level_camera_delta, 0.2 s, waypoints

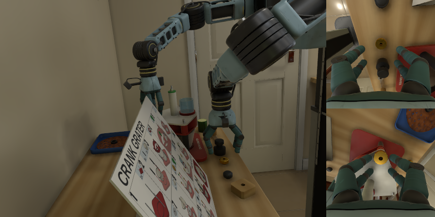R -65 258 880, 0 100 0, -36 0 93, 36, tips 18 -26 131, 19 26 131, -19 26 131, -19 -25 131. L 160 365 757, 0 100 0, -99 0 10, 66, tips 18 41 131, 19 -41 131, -19 -41 131, -19 41 131. Base. Camera 414, -3 27 96, 99 10 0

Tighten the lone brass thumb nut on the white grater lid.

R492500509500420500499t500500500i500501500m500500500r500500500 L500500500500500500501t500500500i500499500m500500500r500500500 B500500500
